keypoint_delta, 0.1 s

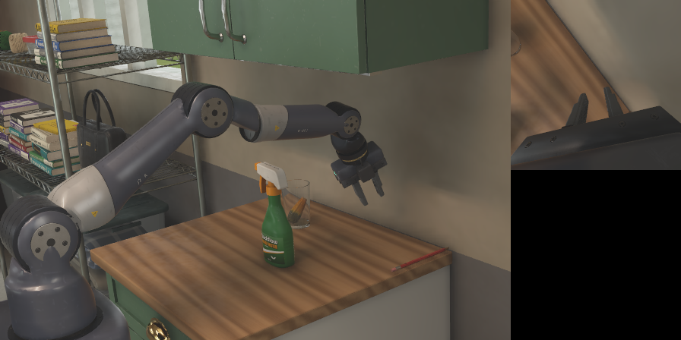R 224 537 1564, 32 89 33, 91 -39 17, 32. Camera 649, -2 28 96, 100 8 0

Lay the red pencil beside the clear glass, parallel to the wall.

R511507485504496509507499493
